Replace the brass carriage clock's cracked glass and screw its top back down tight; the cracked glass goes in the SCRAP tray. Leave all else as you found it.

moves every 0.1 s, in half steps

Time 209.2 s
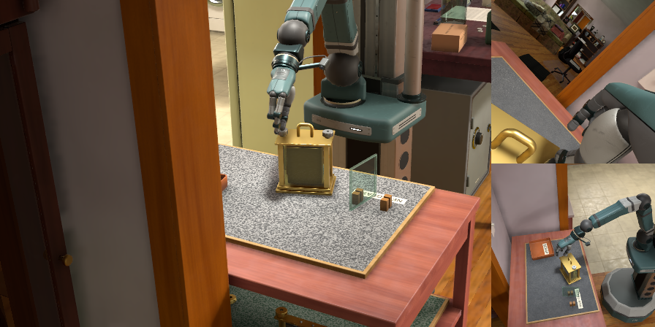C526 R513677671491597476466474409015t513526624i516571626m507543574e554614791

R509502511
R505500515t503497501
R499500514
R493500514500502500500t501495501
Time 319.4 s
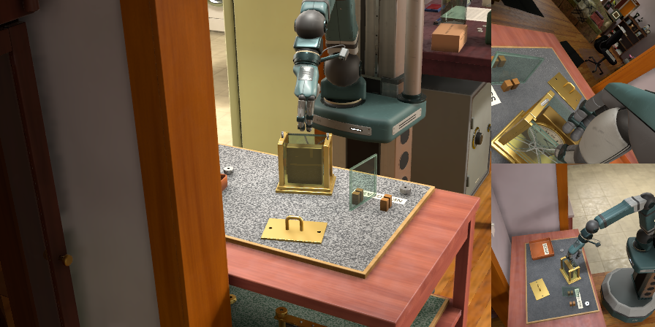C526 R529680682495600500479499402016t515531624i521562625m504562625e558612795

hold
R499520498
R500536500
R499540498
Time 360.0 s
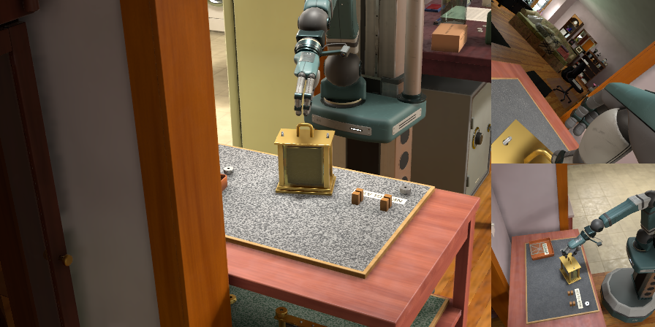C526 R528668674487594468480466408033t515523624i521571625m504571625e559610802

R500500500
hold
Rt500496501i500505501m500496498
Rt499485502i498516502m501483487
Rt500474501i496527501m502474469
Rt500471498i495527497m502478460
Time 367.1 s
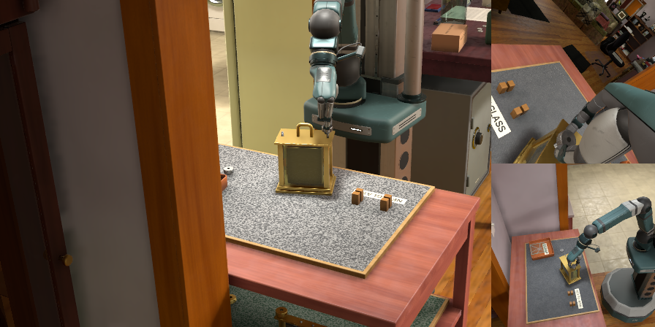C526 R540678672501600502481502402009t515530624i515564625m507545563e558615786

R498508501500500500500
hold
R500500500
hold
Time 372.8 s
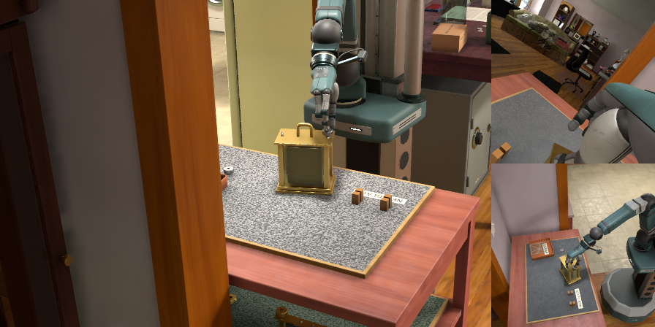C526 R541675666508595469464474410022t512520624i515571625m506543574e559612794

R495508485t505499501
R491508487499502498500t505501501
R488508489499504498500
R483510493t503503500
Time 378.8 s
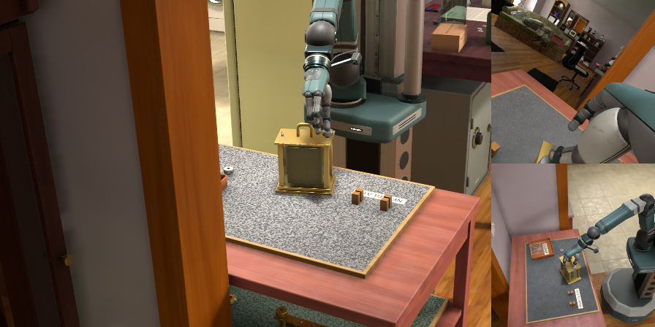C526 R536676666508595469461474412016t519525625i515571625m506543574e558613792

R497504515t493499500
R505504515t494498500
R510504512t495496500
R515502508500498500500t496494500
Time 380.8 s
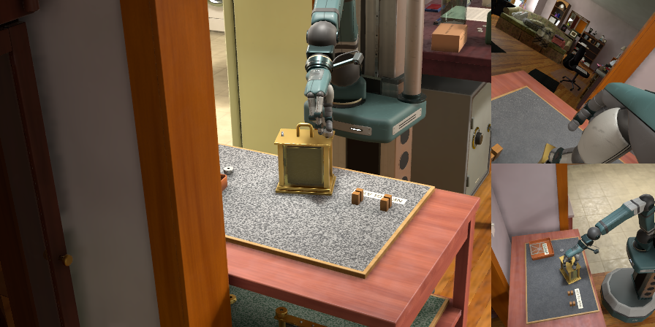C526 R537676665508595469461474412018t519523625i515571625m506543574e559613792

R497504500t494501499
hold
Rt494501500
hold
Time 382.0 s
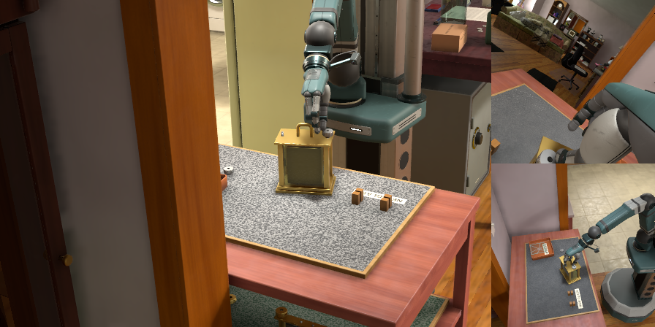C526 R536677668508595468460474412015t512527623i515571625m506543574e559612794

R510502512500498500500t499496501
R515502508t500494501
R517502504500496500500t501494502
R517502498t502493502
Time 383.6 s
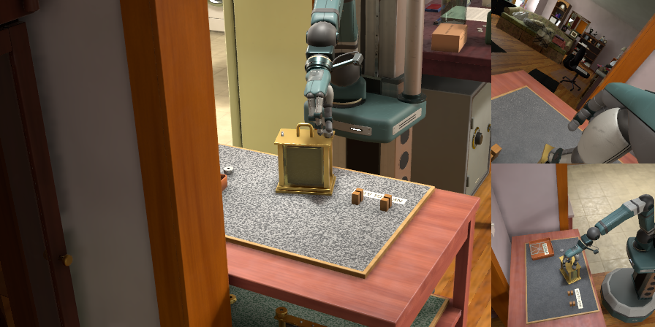C526 R537676665508595469462474411019t520522625i515571625m506543574e558613791

R489506512t496502500
R493504514t495500500
R497504515t494499500
R505504515t494497500
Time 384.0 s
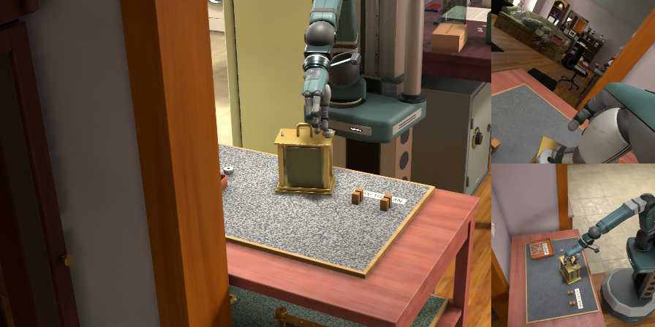C526 R536677667508595469461474412015t517527624i515571625m506543574e559612794

R510502512
R515502508500498500500t496494500
R517502504500498500500t498493501
R517502498500498500500t500493501
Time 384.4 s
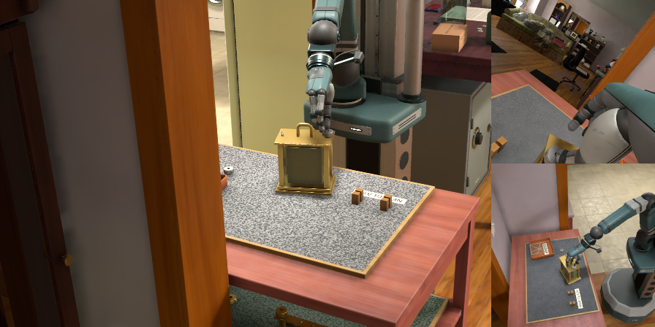C526 R539676669508595468462474411016t511526624i515571625m506543574e559612796

R515502493502498499500t501493501
R514504488502498499500t503494501
R511504485500498500500t504494501
R507504483t505496501
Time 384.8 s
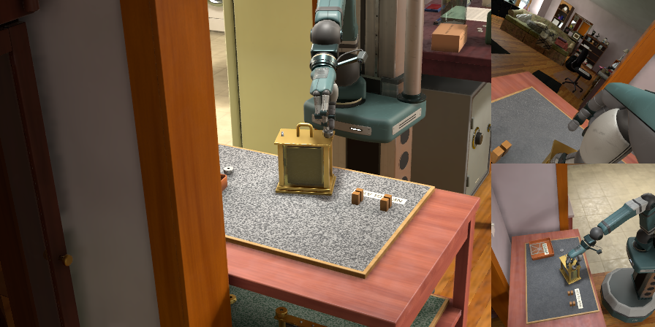C526 R541676667509595469464474411021t512521624i515571625m506543574e560612794

R501506483t505497501
R494506484t505499501
R490508488
R487508490499502498500t503502500
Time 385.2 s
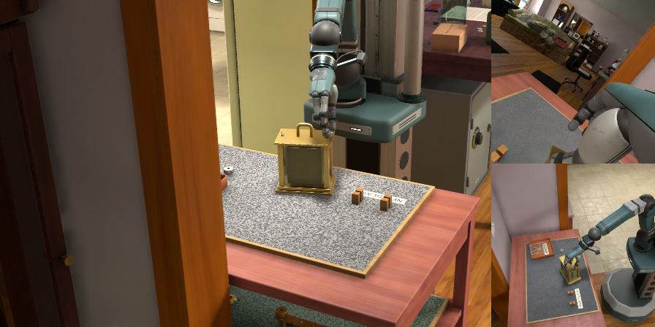C526 R540676665508595469464474411023t516519625i515571625m506543574e559613792

R486508496499504498500t502503500
R486508502t500504500
R487506503500502500500t499504500
R491506502t497503500
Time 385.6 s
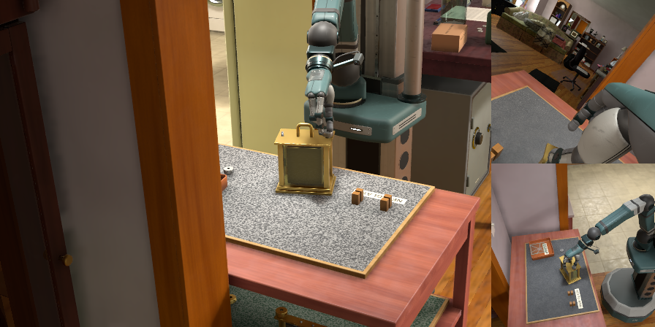C526 R538676665508595469462474411019t520523625i515571625m506543574e559613792

Rt496502499
Rt495501499
Rt494500499
Rt495500500
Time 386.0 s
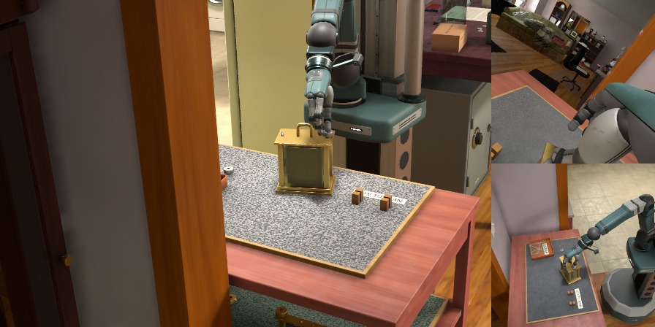C526 R537677665508595469462474411017t516525624i515571625m506543574e558613792

R496504498t495499500
R494504500
R491504505500502500500
R489504509t496498501
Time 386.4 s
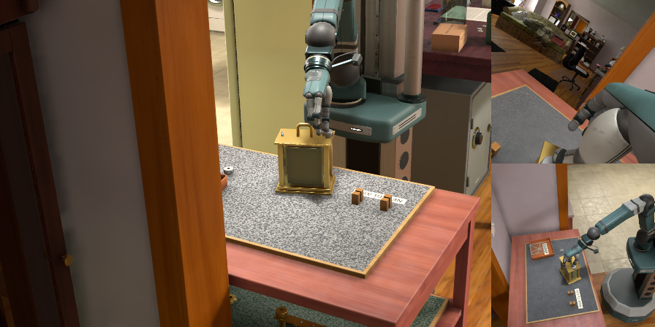C526 R536677666508595469461474412017t515525624i515571625m506543574e558613792

R493504514500502500500
R499504514t497496501
R506504513
R510504512t498494501
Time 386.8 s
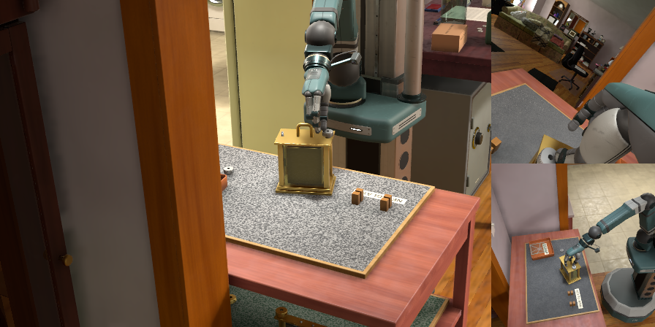C526 R536677668508595469461474412015t513527624i515571625m506543574e559612794

R515504508500498500500t499493501
R518504503500498500500t500492501
R517504496500498500500t502492501
R516504491502498499500t503493501
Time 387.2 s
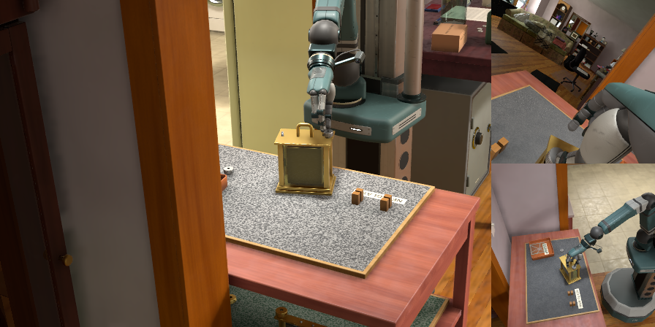C526 R539676669508595468462474411018t510524624i515571625m506543574e559612796

R514506488502498499500t505494501
R511506485500498500500
R507506483t506496500
R500508482t506498500
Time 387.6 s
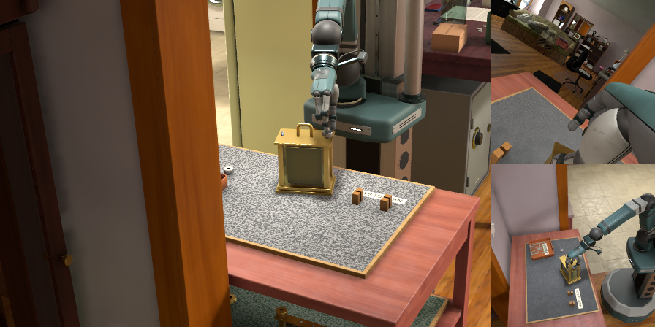C526 R541676666509595469464474410023t514519624i515571625m506543574e559612794

R494508484
R490508488499502498500t504501500
R488508492499504498500
R485506497t501502500
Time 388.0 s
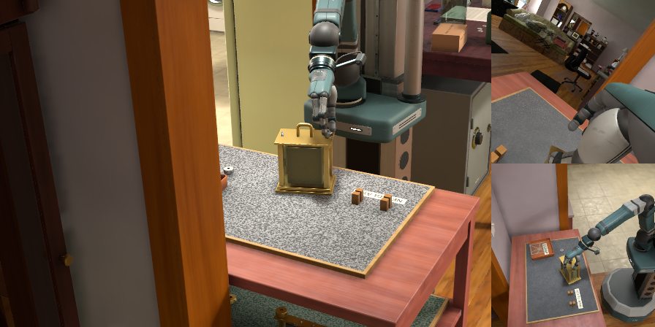C526 R539676664509595469462474411023t519519624i515571625m506543574e559613791

R486500502500502500500t500503500
R487494503500502500500t497504500
hold
R497496503t497501500
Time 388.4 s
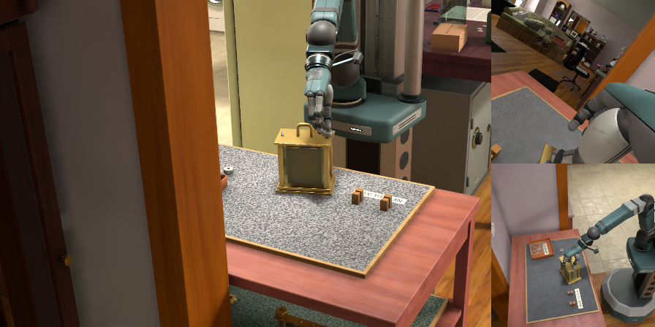C526 R537676665508595469462474411019t517523624i515571625m506543574e558613792

hold
hold
hold
R500500500500498503500
R504500502503486516500t500503500i501498500m500501500
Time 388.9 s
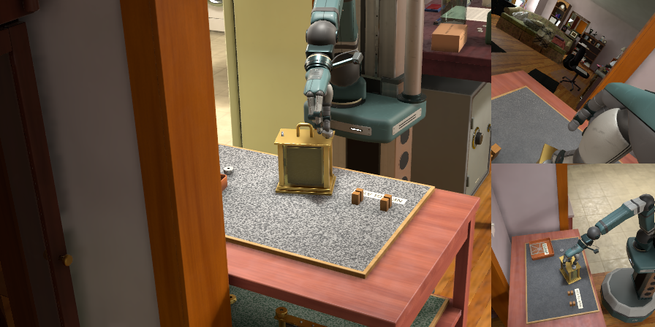C526 R537676665507595469462474411019t515523624i515571625m506543574e559613792

R508500506507472533500t500507499i501493499m500500498
R512502511511458549500t500502500i500498500m500501500
R516504513514448559500t500498500i500501500m500500501
R517506514515444564500i499503501
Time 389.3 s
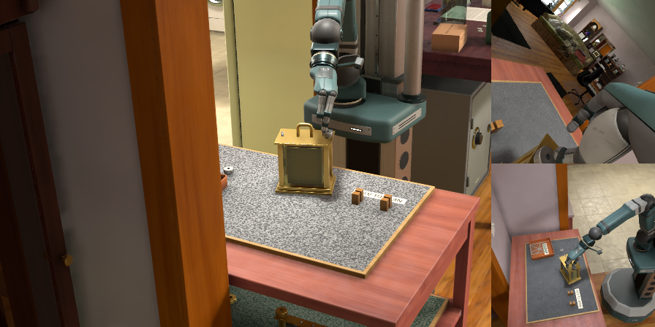C526 R538676667488596474491473404013t515527624i516568625m506544573e559613793

R516508515514444565500
R516508518512442566500
R516508518511442565500
R512510516510448557500
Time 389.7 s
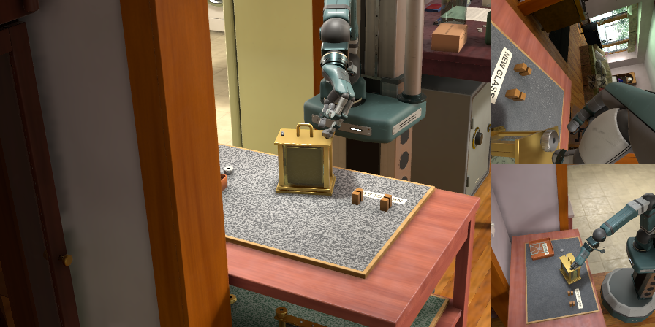C526 R540677670455584471542491410017t515524624i515570626m506543574e561612796

R509512513508458549500
R507518508504474529500
R503526503
R500520500
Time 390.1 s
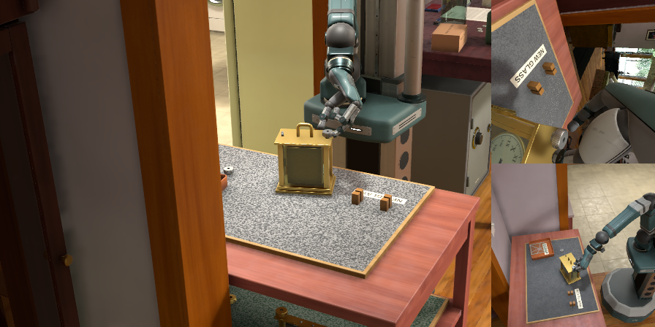C526 R541680672441570460563510423017t515524624i515570626m506543574e562611797

R498508501502500499500
hold
hold
Rt500504500i500493499
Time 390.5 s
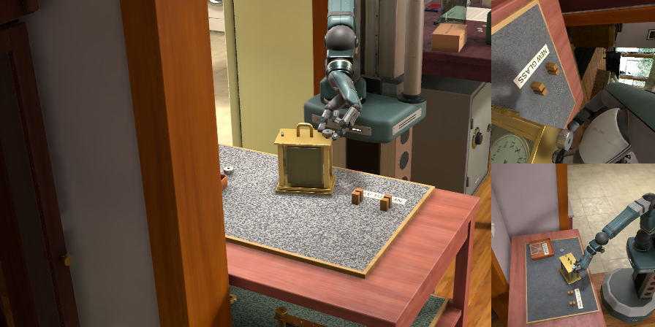C526 R541682672441571461563510423017t515524624i515570626m506543574e562611796

R500498500502500499500
R500498500503502497500t500504500i500494500
R499498498505506493500t500501500i500498500
R496496495516518478500t500504499i501496499m500500499
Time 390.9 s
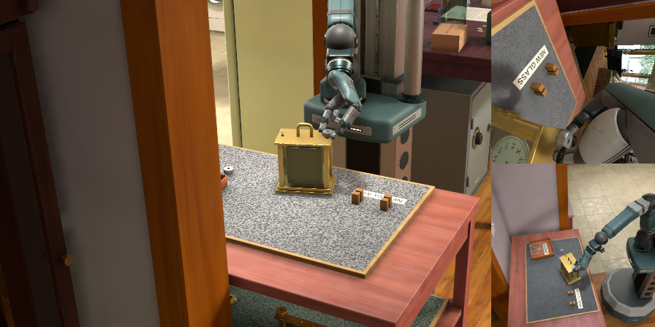C526 R541682672443574465561510421012t515527624i515565626m506543574e562612796

R495496491524536464500t501510498i502490497m500500497
R494496490528554450500t501515496i502485495
R492494491527570442500i502487496m500500497
R489496491519580442500t501516496i502486496m500500497
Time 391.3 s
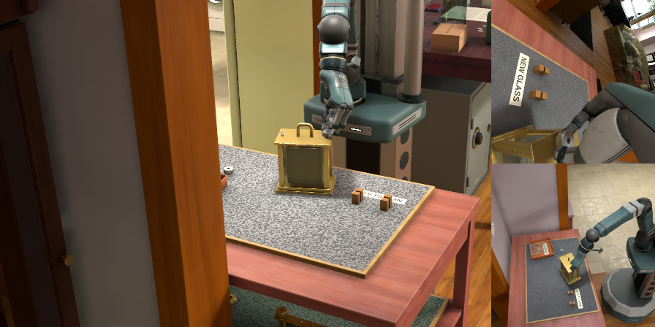C526 R541681672465593497533510406010t515528624i515563625m506544571e559615786

R489498494510582447500m500500497
R490498498503574455500m500500497
R492500499500558466500m500500497
R493500501497534481500
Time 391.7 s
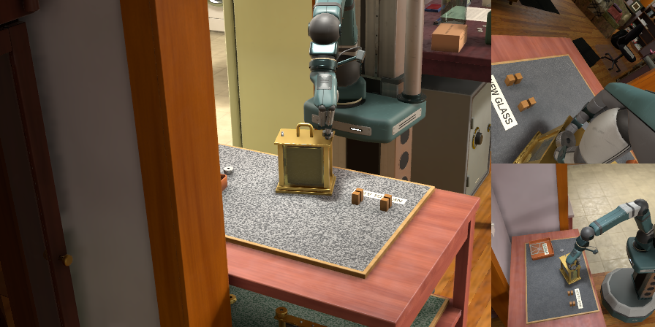C526 R540681671503599510481511402009t515529624i516562625m506544567e557617782

R497500500498512494500t503516495m500500497
hold
R500500500500500500500m500500497
Rt501512497i501490497
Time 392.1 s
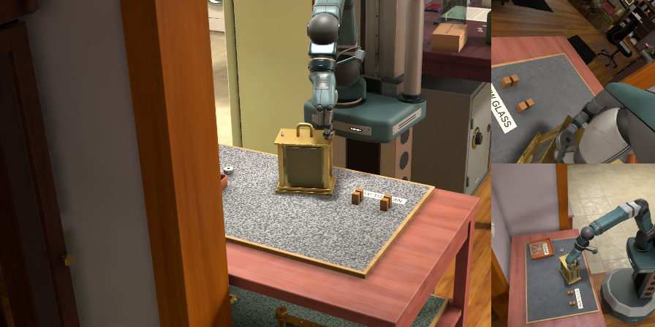C526 R540681671504599510479510403009t515529624i516562625m506544564e557617782

R500500500501496502500t500504499i500496499m500500501
R502500499501488507500t499499500i500501500
R504500499502468517500t500497500i501503500
R507500502502448530500t500497500i501504500
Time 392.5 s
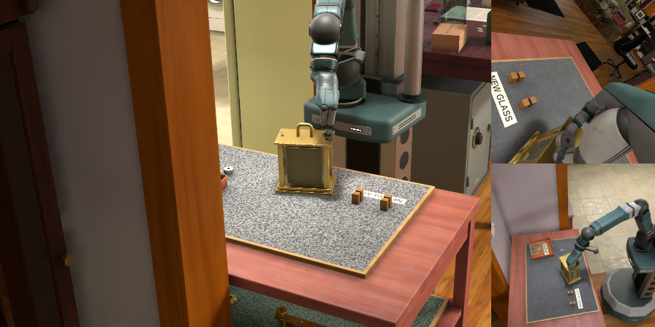C526 R540681671493599510494510401013t515526624i516565625m506544565e557617782

R508500503498432541500i500503500
R510502505491422550500m500500503
R511504509481420558500i499501500m500500506
R510506512473426560500i499501500m500500506
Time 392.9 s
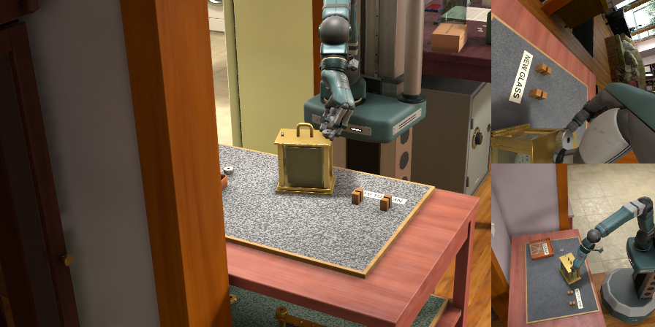C526 R541682672460591492539509408016t515525624i516567625m507543568e560615787

R508506512470442555500m500500502
R507504508474460543500i500501500m500500502
R503504503484478524500m500500502
hold
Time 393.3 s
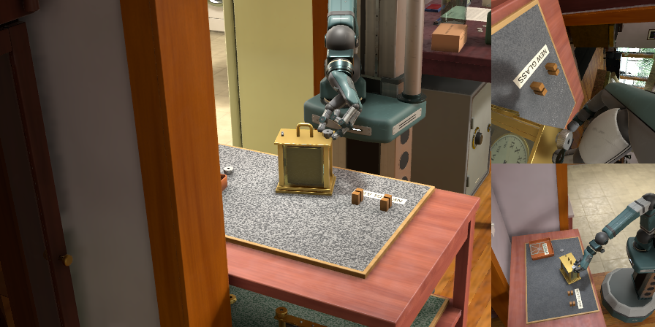C526 R541682672441570461563510423016t515525624i515569625m507543572e562611796

R500500500m500500502
hold
Rt500505500i500496500
hold
R500500500502502499500t500505500i500496500
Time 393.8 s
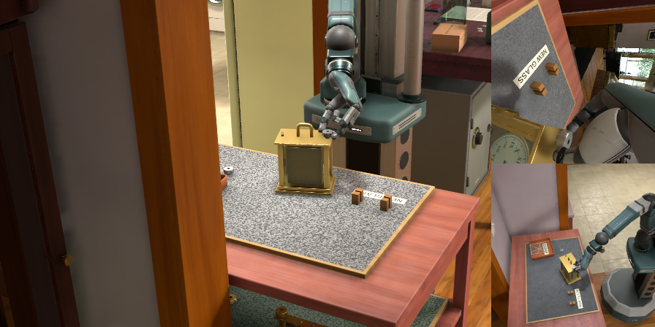C526 R541682672441571461563510423013t515527624i515567625m507543574e562611796

R500498500503502497500t500499500i500495500
R499498498505506493500t500499500
R496498495516520478500t500501500i500499500
R493496492524536464500t501508498i501495498
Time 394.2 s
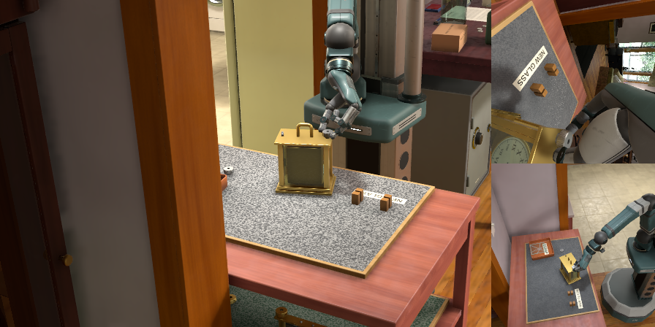C526 R541681672444577469559510420012t515527625i515564626m507543574e561612794

R492494491528554450500t501514496i502489496m500500497
R492494491527570442500t501517495i502485495
R491496492519580442500m500500497
R489496494510582447500t502515496m500500497
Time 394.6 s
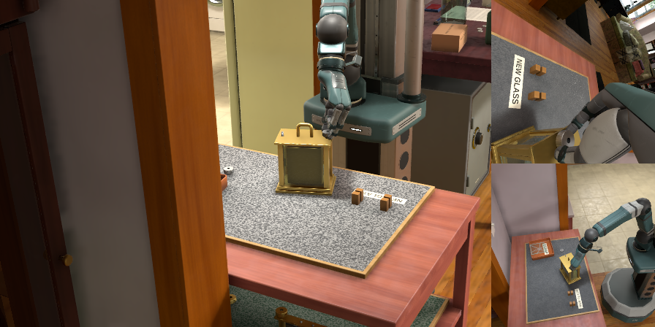C526 R541681672470595502526510404009t515529624i515563625m507543571e559616784

R490498498502574456500m500500497
R492498499498558467500m500500497
R496498501497534481500
R497500500499512493500m500500497
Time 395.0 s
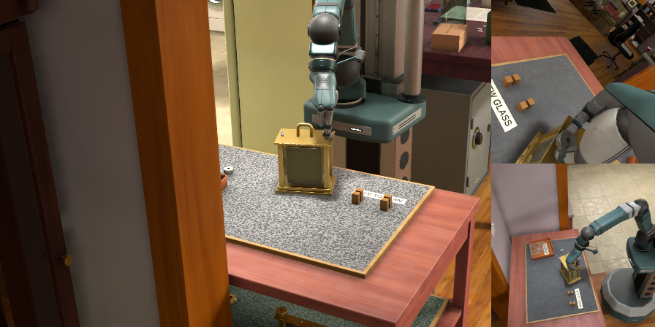C526 R540681671502599510481510402009t514529624i515562625m507544568e557617782

hold
Rm500500497
Rt503512497i502490497
R500498500500496503500t501504499i501497499m500500501
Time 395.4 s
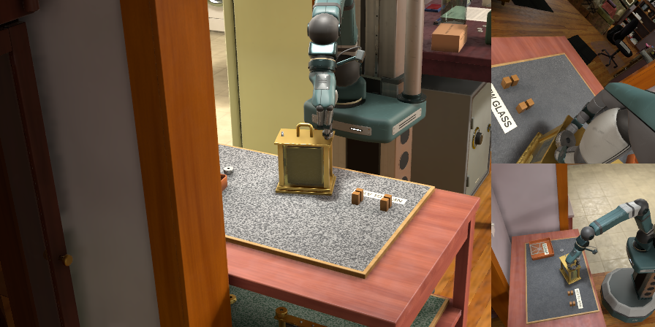C526 R540681671504599510479510403009t514529624i515562625m507544564e557617782

R503498500501488507500t500499500i500501500
R506500500502470517500t499497500i499503500
R506500500502450530500t500496500i500503500
R508500503498432541500
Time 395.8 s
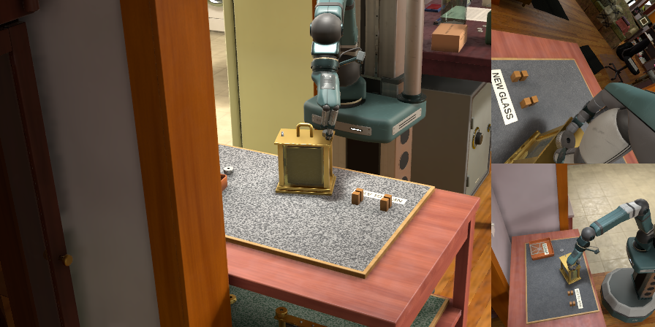C526 R540681672489599510499510400014t514526624i515565625m507544566e558617782

R510502505492422552500i500502500m500500502
R511504509481420558500t501500500i500502500m500500505
R509506511474424562500m499500506
R508506512470442555500m499500505
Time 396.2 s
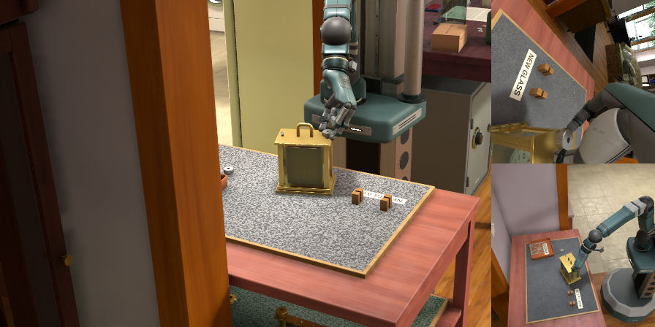C526 R541682672451585481550509414016t515524624i516568625m507543570e561613791

R507506508473460542500
R504502505484480524500m500500502
hold
hold
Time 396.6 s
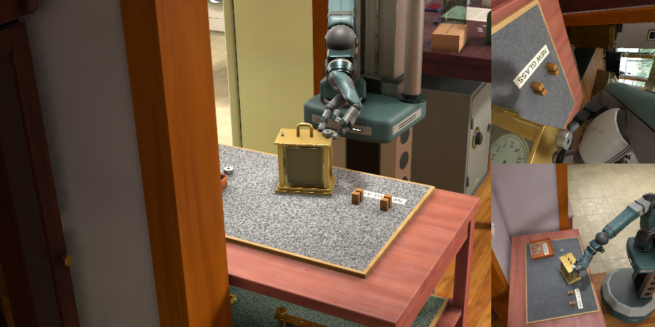C526 R541682672441570461563510423016t515525624i516569625m506543573e562611796

R500502500t500505500i499497500
R500502500502502499500
R500500500503502497500t500505500i500496500
R499498498505506493500t500499500i500496500
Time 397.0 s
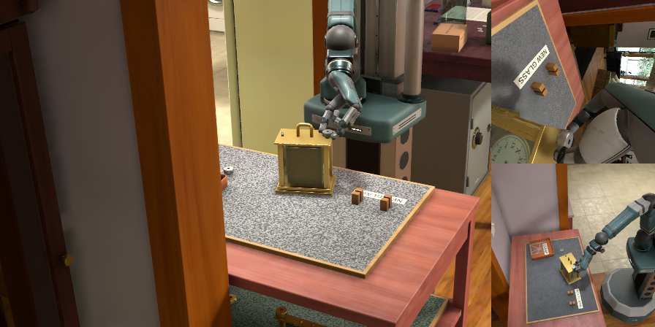C526 R541682672441572462563511423012t515528625i515566625m506543574e562612796

R496498495516520478500t500499500i500496500
R495496491526536462500i500498500
R494494490528554450500t501507499i501495499
R491494489527570442500t502514497i502490497m500500497
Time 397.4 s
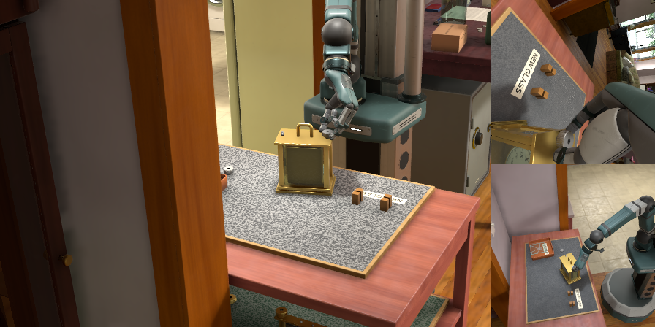C526 R541682672456589487545509411011t515527625i515564625m506543574e560614789

R491496492519580442500t502518495i502485495
R488498495510582447500m500500497
R489498499502572456500t503518495m500500497
R492498499498560464500m500500497
